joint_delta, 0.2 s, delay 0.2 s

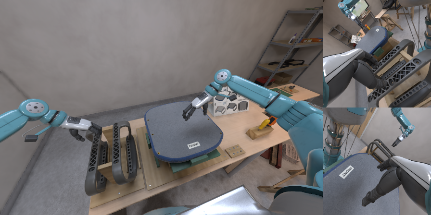R joints 60 61 -56 86 110 -82 -71, 435 -321 370, 0 0 -100, 0 100 0, 96, tips 15 -12 123, 21 106 124, 4 106 125. L joints 70 46 -72 79 108 -71 -65, 483 215 338, 0 0 -100, 0 100 0, 50, tips 15 -14 124, 21 -79 125, 4 -80 125. Torso joints 495. Base. Head -17 41. Camera 102 -25 787, 72 -22 -66, -30 -95 0

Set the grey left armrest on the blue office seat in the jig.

Rt500500500 L442454502391492522415500t500500500i500501500m500501500 B500500500 E500500
